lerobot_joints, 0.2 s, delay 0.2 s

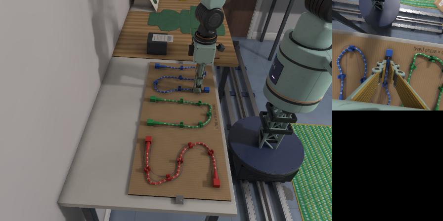R joints -19 42 135 -3 3 -158, 542 174 26, 0 0 -100, 0 100 0, 11. Torso joints 162. Camera 677 1102 757, 0 -72 -70, -100 -4 4
{"j1.pos": -18.9, "j2.pos": 42.4, "j3.pos": 134.6, "j4.pos": -3.3, "j5.pos": 3.1, "j6.pos": -157.6, "grip.pos": 6, "t1.pos": 161.7}

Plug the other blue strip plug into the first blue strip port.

{"j1.pos": -19.3, "j2.pos": 42.3, "j3.pos": 135.8, "j4.pos": -5.4, "j5.pos": 2.0, "j6.pos": -155.1, "grip.pos": 0, "t1.pos": 161.7}
